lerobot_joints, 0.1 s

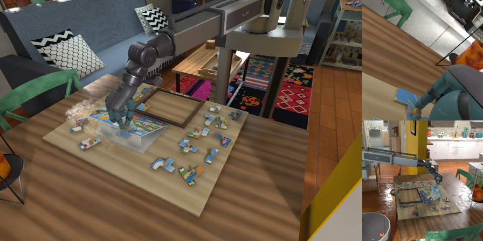R joints 22 85 215 1 -47 -2, 806 -296 140, 1 -1 -100, 93 -36 1, 0, tips 16 40 122, 19 62 123, 6 37 87, -9 31 78, -19 32 70. Torso joints 702. Base. Camera 1240 93 596, -72 -31 -63, -39 92 0
{"j1.pos": 22.3, "j2.pos": 84.7, "j3.pos": 215.3, "j4.pos": 0.7, "j5.pos": -46.6, "j6.pos": -1.9, "grip.pos": 0, "thumb_x.pos": 15.6, "thumb_y.pos": 39.7, "thumb_z.pos": 122.2, "index_x.pos": 19.0, "index_y.pos": 62.2, "index_z.pos": 122.5, "middle_x.pos": 6.0, "middle_y.pos": 36.5, "middle_z.pos": 87.3, "ring_x.pos": -8.8, "ring_y.pos": 31.3, "ring_z.pos": 78.2, "little_x.pos": -18.6, "little_y.pos": 32.0, "little_z.pos": 70.3, "t1.pos": 702.4, "forward.pos": 0.0, "left.pos": 0.0, "turn_left.pos": 0.0}

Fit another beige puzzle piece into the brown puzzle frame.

{"j1.pos": 25.2, "j2.pos": 84.1, "j3.pos": 167.6, "j4.pos": 2.9, "j5.pos": -46.2, "j6.pos": -5.4, "grip.pos": 0, "thumb_x.pos": 15.9, "thumb_y.pos": 45.8, "thumb_z.pos": 120.2, "index_x.pos": 18.6, "index_y.pos": 59.5, "index_z.pos": 122.3, "middle_x.pos": 6.0, "middle_y.pos": 36.2, "middle_z.pos": 87.1, "ring_x.pos": -8.4, "ring_y.pos": 31.3, "ring_z.pos": 77.9, "little_x.pos": -18.3, "little_y.pos": 32.1, "little_z.pos": 70.7, "t1.pos": 702.4, "forward.pos": 0.0, "left.pos": 0.0, "turn_left.pos": 0.0}
